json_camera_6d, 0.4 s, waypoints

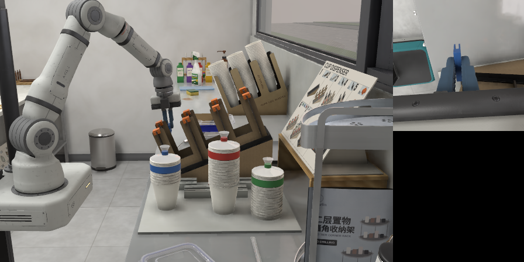R -106 -22 1687, 12 96 26, 99 -11 -6, 8. Camera 573, -1 -96 -26
{"arm": {"position": [-0.106, -0.022, 1.687], "rotation": [0.028, -0.269, 0.963, 0.992, -0.109, -0.060], "gripper": 0.008}}

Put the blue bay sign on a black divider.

{"arm": {"position": [-0.090, -0.090, 1.542], "rotation": [0.005, -0.267, 0.964, 0.946, -0.311, -0.091], "gripper": 0.000}}
